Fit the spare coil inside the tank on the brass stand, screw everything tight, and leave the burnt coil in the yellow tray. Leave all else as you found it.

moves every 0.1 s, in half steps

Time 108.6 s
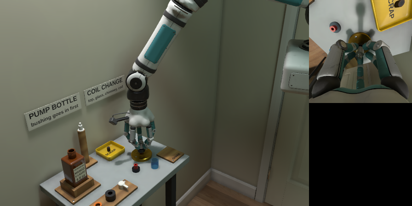C525 R483649473500600500537500593029t500478647i521493646m513519646r486518647l478493646e546506469

R502498499500396500500i501500500m500500501r500501500l499500500
R502498499500396500500l501500500
R503498501500396500500m500499500
R503498501500396500500
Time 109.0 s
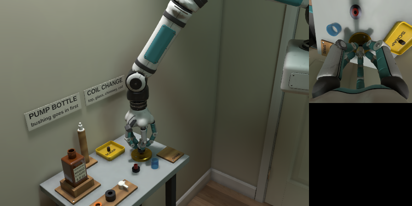C525 R483649472500600500460500592030t500477647i522494646m513518647r486519647l478493646e546506469

R503496501498396501500i500500501
R503496501498396501500
R503498501500396500500
R503498501500396500500
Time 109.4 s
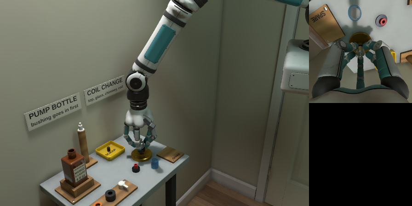C525 R483649472500600500407500536030t500477647i522493647m513518647r486519647l479493646e546506469

R503498501500396500500
R503498501501396502500
R503498501500396500500
R503496501500396500500
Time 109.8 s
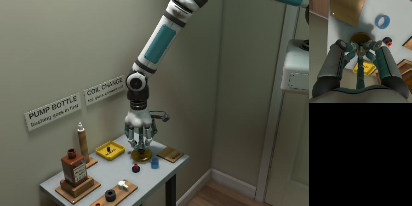C525 R483649472500600500409500458030t500477647i522493647m513518647r486519647l479493646e546506469

R503498501500396500500
R503498501500396500500
R502498499500396500500
R502498499500396500500
